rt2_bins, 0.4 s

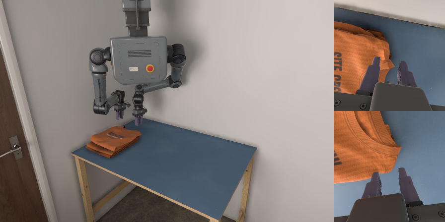R 255 27 137, -6 6 -100, 68 -73 -8, 34. L 403 184 136, -2 10 -99, 74 -67 -8, 34. Base. Camera -1413 46 892, 92 -14 -37, -15 -99 -1

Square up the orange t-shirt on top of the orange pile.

0 130 126 126 135 133 130 164 129 127 127 134 132 126 164 128 128 128
